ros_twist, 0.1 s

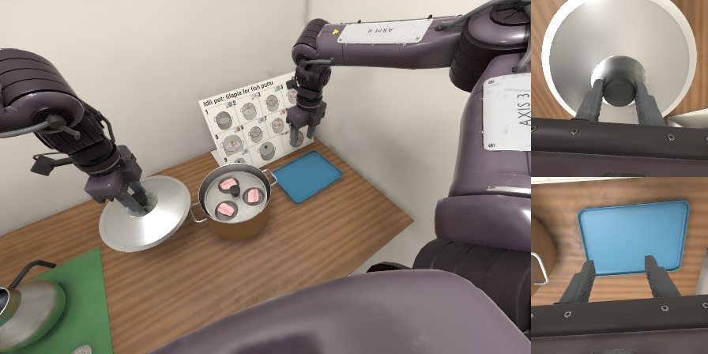R 556 -319 183, 0 0 -100, 23 -97 0, 59. L 474 165 215, 0 0 -100, 98 -18 0, 37. Base. Camera 127 -27 623, 58 -22 -79, -36 -93 0

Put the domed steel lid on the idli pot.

right_twist: {linear: {x: 0.002, y: -0.004, z: -0.002}, angular: {x: 0.00, y: 0.00, z: 0.00}}
right_gripper: {position: 0.059}
left_twist: {linear: {x: -0.003, y: -0.273, z: 0.009}, angular: {x: 0.00, y: 0.00, z: 0.00}}
left_gripper: {position: 0.027}
cmd_vel: {linear: {x: 0.000, y: 0.000}, angular: {z: 0.00}}
